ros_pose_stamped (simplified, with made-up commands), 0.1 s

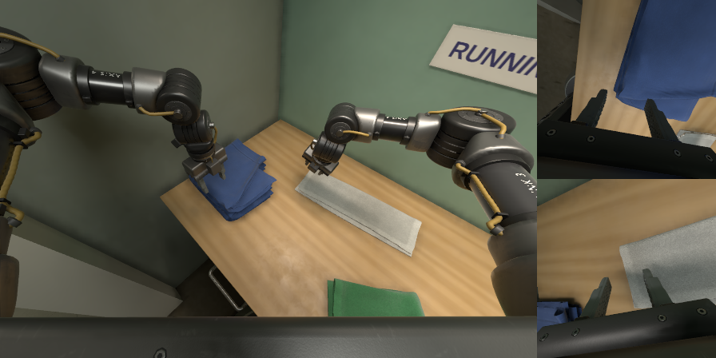R 623 -176 941, 45 -3 -89, -59 -76 -27, 50. L 499 171 1011, 0 0 -100, 76 -65 0, 60. Base. Head 0 52. Camera 126 0 1496, 62 0 -78, 0 -100 0
right_pose: {position: {x: 0.6234, y: -0.1756, z: 0.9409}, orientation: {x: -0.912, y: 0.340, z: -0.220, w: 0.064}}
right_gripper: {position: 0.0503}
left_pose: {position: {x: 0.4988, y: 0.1708, z: 1.0111}, orientation: {x: 0.907, y: 0.420, z: 0.000, w: 0.001}}
left_gripper: {position: 0.0596}
base: {forward: 0.0000, left: 0.0000, turn_left: 0.000}
head: {pan: -0.002, tilt: 0.899}

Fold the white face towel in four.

right_pose: {position: {x: 0.6243, y: -0.1713, z: 0.9324}, orientation: {x: -0.930, y: 0.332, z: -0.157, w: 0.025}}
right_gripper: {position: 0.0533}
left_pose: {position: {x: 0.4988, y: 0.1709, z: 1.0110}, orientation: {x: 0.907, y: 0.420, z: 0.000, w: 0.001}}
base: {forward: 0.0000, left: 0.0000, turn_left: 0.001}
